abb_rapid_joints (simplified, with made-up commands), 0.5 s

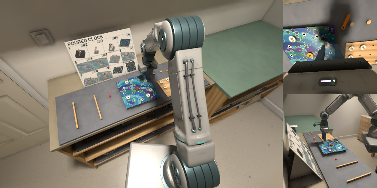R joints -17 39 0 93 0 48 -11, 591 161 83, 0 0 -100, 46 -89 0, 31. Torso joints 544. Base. Camera -4 156 697, 59 4 -80, 7 -100 0
MoveAbsJ [-16.8,39.4,0.0,92.8,0.0,47.6,-10.6], v10, fine, tool0;
g_MoveTo 31.3;
Set_torso [544.1];
Set_base [0.0,0.0,0.0];

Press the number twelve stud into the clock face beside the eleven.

MoveAbsJ [-4.8,42.0,-0.8,87.4,0.8,50.8,-24.3], v300, fine, tool0;
g_MoveTo 34.3;
